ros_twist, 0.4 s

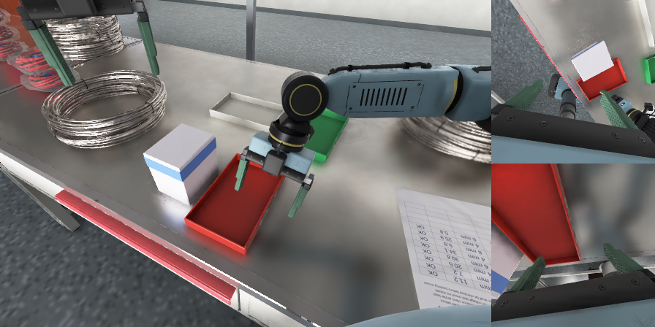R 353 -148 87, -16 31 -94, -72 -69 -10, 110. L 483 62 318, 0 0 -100, 0 -100 0, 110. Camera 99 -25 457, 68 -22 -70, -31 -95 0

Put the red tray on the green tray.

right_twist: {linear: {x: -0.011, y: 0.019, z: 0.000}, angular: {x: -0.30, y: -0.06, z: 0.01}}
right_gripper: {position: 0.110}
left_twist: {linear: {x: 0.000, y: 0.000, z: 0.000}, angular: {x: 0.00, y: 0.00, z: 0.00}}
left_gripper: {position: 0.110}
